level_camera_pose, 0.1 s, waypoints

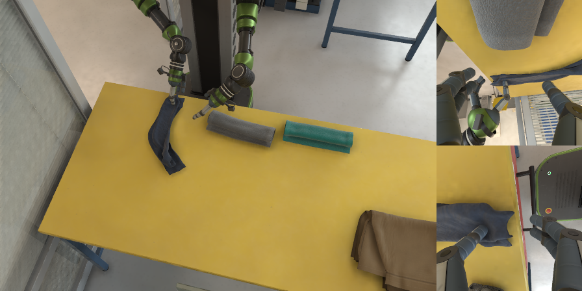R -232 1517 1071, -7 98 -19, 30 20 93, 67, tips 0 -44 146, 12 40 147, -12 40 147. L -113 1450 966, -60 78 17, -42 -14 -90, 106, tips 0 62 146, 12 -60 147, -12 -60 146. Base. Camera 2328, -3 88 47, 100 3 0
R442879518493598481530520593067t500500500i500500500m500500500 L472862492440578517458486410106t500500500i500500500m500500500 B500500500

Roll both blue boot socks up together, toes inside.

R442882521488592462527540587065t500504500m500501500 L472863491440578517458486410106
